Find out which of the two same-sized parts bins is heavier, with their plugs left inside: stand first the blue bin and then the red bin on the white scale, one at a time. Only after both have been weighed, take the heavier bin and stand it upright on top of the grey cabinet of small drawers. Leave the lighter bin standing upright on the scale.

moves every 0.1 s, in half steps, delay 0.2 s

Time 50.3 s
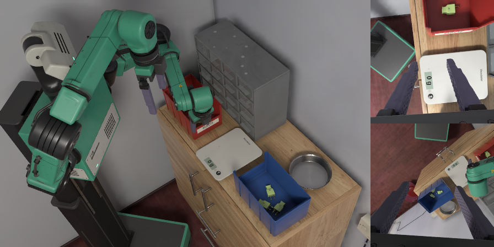C549 R453696438500600500523500597080e405660386 L469798497486595529586497551050e440727541

L444500590517498511500
L446500582515500510500
L456500567512500508500
L469498547508500503500
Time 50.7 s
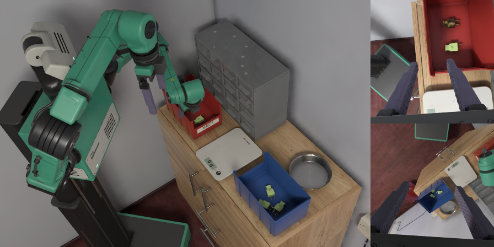C549 R453696438500600500523500597080e405660386 L457799517478589540586498551050e429723549

L481498526
hold
L497498501
hold
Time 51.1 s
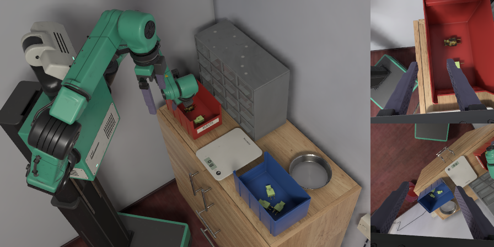C549 R452696438500600500523500597080e405660386 L451799526477587544586497551050e421720553

hold
L492510505
L486526510
L478544519
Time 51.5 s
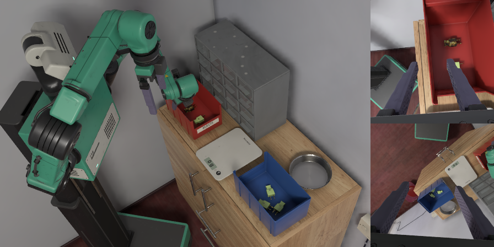C549 R453696438500600500523500597080e405660386 L451799527477587544586497551050e421719553

L473558527
L472564532500498500500
L475564531
L482550524
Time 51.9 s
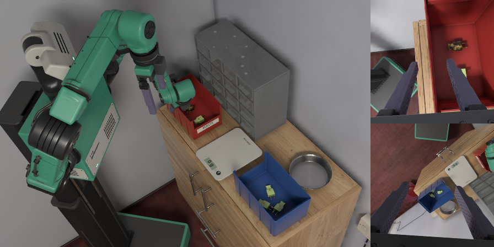C549 R453696438500600500523500597080e405660386 L446810532476586544586498551050e419720554

L487532516
L493514507
hold
hold
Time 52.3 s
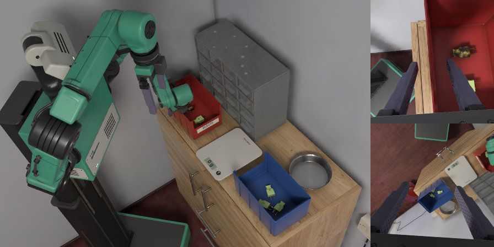C549 R453696438500600500523500597080e405660386 L443820537476586544585498552050e419722554

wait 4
L498498496
hold
hold
hold
